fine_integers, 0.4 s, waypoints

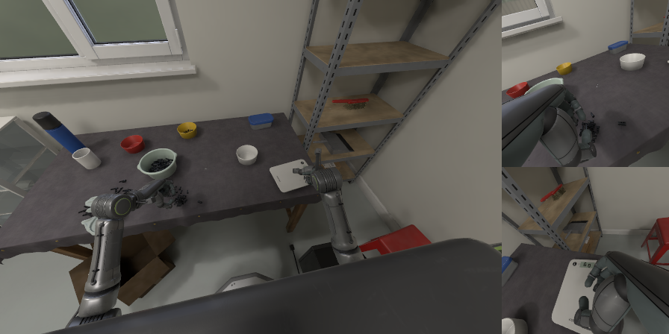R 573 -328 118, 66 42 -62, 18 -90 -40, 11, tips 21 35 128, 21 74 129, 7 52 88, -12 48 79, -26 47 71. L 554 247 81, 4 -33 -94, -99 10 -7, 11, tips 20 -35 128, 21 -74 130, 7 -52 88, -12 -48 79, -25 -47 71. Camera 130 -14 730, 63 -12 -76, -19 -98 0
57272,-32815,11804,-24826,-253,-10171,1066,2076,3455,12775,2144,7405,12936,703,5197,8818,-1241,4780,7866,-2580,4700,7079,55418,24696,8120,19445,-21704,4125,1072,2030,-3451,12796,2106,-7433,12962,718,-5175,8825,-1193,-4820,7858,-2501,-4688,7096

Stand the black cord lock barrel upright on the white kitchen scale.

57276,-32848,11783,-24813,-258,-10177,686,2008,3758,12808,2087,7412,12971,803,5197,8818,-1141,4780,7866,-2480,4600,7079,56081,17494,4326,14110,-27056,721,703,2083,-3758,12828,2071,-7453,12996,718,-5175,8925,-1193,-4720,7858,-2501,-4588,7096
